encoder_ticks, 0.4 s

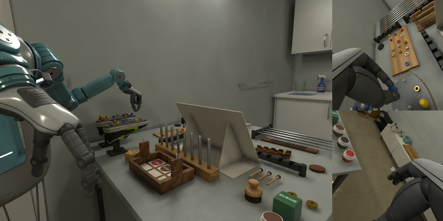R joints 102 16 -98 120 -122 92 -74, 409 -5 274, 0 0 -100, 100 0 0, 96, tips 15 -12 123, 21 106 124, 4 106 125. L joints -44 35 85 103 42 -82 26, 69 744 232, 0 0 -100, -23 -97 0, 1, tips 15 -36 125, 16 -59 126, 7 -45 63. Torso joints 375. Base. Camera 660 -181 416, -39 90 -18, 92 39 -4
3205,2225,937,3418,654,3091,1209,96,15,-12,123,21,106,124,4,106,125,1549,2446,3020,3216,2528,1112,2341,1,15,-36,125,16,-59,126,7,-45,63,375,0,0,2048

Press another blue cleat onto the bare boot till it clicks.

3205,2226,937,3419,654,3091,1210,96,15,-12,123,21,106,124,4,106,125,1560,2387,2995,3258,2498,1123,2364,0,17,-51,120,18,-45,121,7,-45,63,375,0,0,2048
